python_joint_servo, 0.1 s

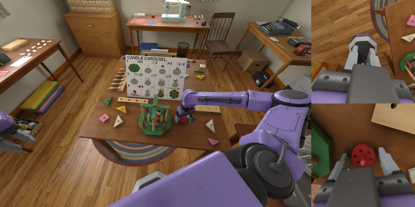R joints 96 79 58 120 -80 -80 69, 396 -337 782, 0 0 -100, -6 -100 0, 74. L joints 131 78 68 120 61 128 -154, 403 329 1049, 0 0 -100, 50 -87 0, 27. Torso joints 717. Base. Camera 120 -29 1426, 56 -24 -79, -39 -92 0
right.servo_j([1.678, 1.376, 1.018, 2.092, -1.392, -1.390, 1.212])
right.gripper.move(0.074)
left.servo_j([2.293, 1.368, 1.185, 2.093, 1.060, 2.234, -2.689])
left.gripper.move(0.027)
torso.move(0.717)
base.move(0.000, 0.000, 0.000)

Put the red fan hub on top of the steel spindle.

right.servo_j([1.673, 1.371, 1.014, 2.086, -1.402, -1.375, 1.209])
